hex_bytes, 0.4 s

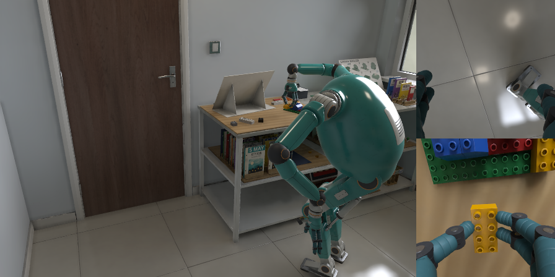R 543 620 2132, -1 100 1, 63 1 -78, 25, tips 0 -22 144, 12 20 146, -12 20 146. L 492 1045 1273, 0 100 1, -8 -1 100, 126, tips 0 75 145, 12 -74 147, -12 -74 147. Base. Camera 1480, 0 38 93, 100 0 0

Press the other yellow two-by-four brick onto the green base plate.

C9CA7B7F67FA7F477DEA6800800800800800800800800800800800800800800800000800800800800800800800800800800800800
